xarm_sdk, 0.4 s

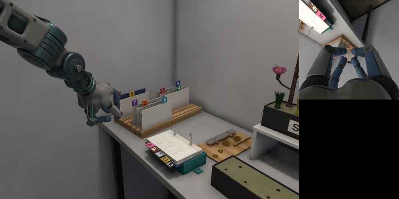R 677 128 154, 58 31 -75, -23 95 21, 25, tips 0 -22 157, 22 0 158, 0 22 158, -21 0 158. Base. Camera 358 -507 471, 56 74 -37, 79 -61 -2
arm.set_servo_cartesian([676.6, 128.3, 153.7, 164.3, 38.5, -176.1])
arm.set_gripper_position(131)
arm.move_thumb(0.0, -21.8, 157.5)
arm.move_index(21.6, 0.0, 157.7)
arm.move_middle(0.0, 21.8, 157.7)
arm.move_ring(-21.2, 0.0, 157.7)
base.move(0.0, 0.0, 0.0)

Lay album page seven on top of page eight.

arm.set_servo_cartesian([667.6, 179.6, 185.2, 170.3, 21.2, -147.9])
arm.set_gripper_position(129)
arm.move_index(21.9, 0.0, 157.9)
arm.move_middle(0.0, 21.3, 158.1)
